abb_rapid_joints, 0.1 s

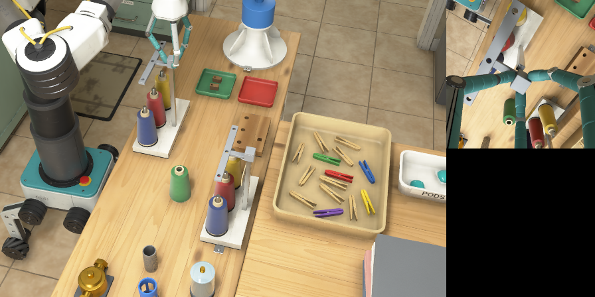R joints 83 46 -76 128 92 -100 84, 462 -128 274, 0 0 -100, 100 -4 0, 20, tips 0 -14 200, 15 9 198, -15 9 198. Torso joints 462. Base. Camera 779 -1217 1214, -10 65 -75, 98 19 3
MoveAbsJ [82.9,45.6,-75.7,127.8,91.6,-100.4,84.2], vmax, fine, tool0;
g_MoveTo 19.9;
Set_thumb [0.0,-14.2,200.3];
Set_index [14.6,9.3,198.0];
Set_middle [-15.2,8.9,197.9];
Set_torso [461.7];
Set_base [0.0,0.0,0.0];

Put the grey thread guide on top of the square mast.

MoveAbsJ [82.8,45.1,-75.8,128.5,91.6,-100.4,85.4], vmax, fine, tool0;
g_MoveTo 5.0;
Set_thumb [0.0,-3.2,197.1];
Set_index [-0.7,1.2,191.9];
Set_middle [0.2,0.8,191.9];
Set_base [0.1,0.0,0.0];
